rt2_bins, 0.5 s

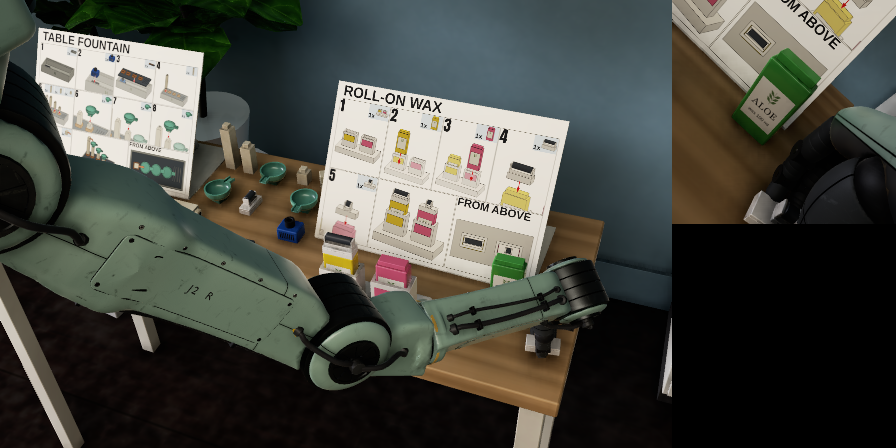R 675 -316 33, -1 0 -100, 98 22 -1, 18, tips 20 38 148, 31 75 150, 8 75 149, -13 48 74. Camera -174 -450 967, 67 39 -64, 46 -89 -6

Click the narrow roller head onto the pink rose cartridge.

0 126 143 202 128 128 128 247 127 124 131 128 130 129 128 130 129 128 129 124
